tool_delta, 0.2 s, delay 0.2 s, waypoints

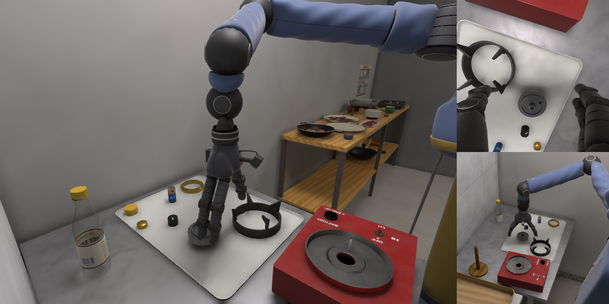R -6 331 505, 1 100 1, -45 1 -89, 152, tips 0 -92 177, 15 91 178, -15 91 178. Base. Camera 446, 0 33 94, 100 1 0

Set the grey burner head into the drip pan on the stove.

R438500519500500512500t500501501i500499501m500500500 B500500500
